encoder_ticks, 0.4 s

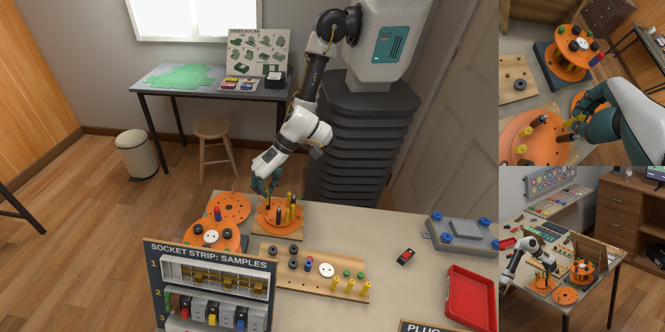R joints 12 15 111 -18 -102 53, 430 -383 135, 0 0 -100, 50 -87 0, 3, tips 15 38 124, 24 56 125, 6 57 125, -10 43 56, -22 42 51. Torso joints 387. Base. Camera 954 -385 685, -76 -7 -65, -6 100 -4
2182,2214,3311,1848,890,2654,3,15,38,124,24,56,125,6,57,125,-10,43,56,-22,42,51,387,0,0,2048

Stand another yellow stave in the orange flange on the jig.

2142,2207,3275,1846,961,2683,0,16,47,121,23,51,124,6,52,123,-10,43,56,-22,42,51,387,0,0,2048
